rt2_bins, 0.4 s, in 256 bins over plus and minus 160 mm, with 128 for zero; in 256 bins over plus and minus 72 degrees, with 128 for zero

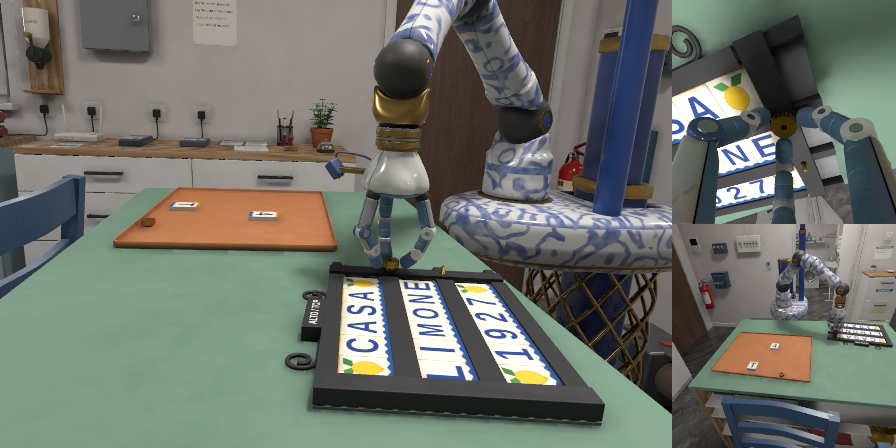R 428 397 43, 0 0 -100, -86 -50 0, 29, tips 0 -23 147, 19 11 146, -20 11 146. Base. Camera 593 1081 259, -12 -96 -24, -99 12 4

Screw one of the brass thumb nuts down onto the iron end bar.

0 129 128 126 128 128 126 221 128 133 128 123 126 128 133 126 128 128 128 128
